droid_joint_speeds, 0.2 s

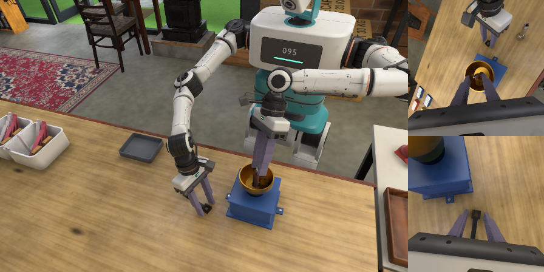R joints 73 13 -67 48 -102 81 -51, 624 -83 897, 5 29 -96, 99 -16 1, 46. L joints 108 22 -99 101 -98 81 33, 525 54 1064, 42 2 -91, -66 -68 -32, 35. Torso joints 403. Base. Camera 1032 211 1695, -60 -40 -69, -50 86 -7

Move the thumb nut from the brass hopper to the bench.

[0.00, 0.00, 0.00, 0.01, 0.00, 0.00, 0.01, 0.64, -0.17, 0.07, -0.13, 0.14, -0.23, -0.14, 0.12, 0.72, 0.000, 0.000, 0.000, 0.00]
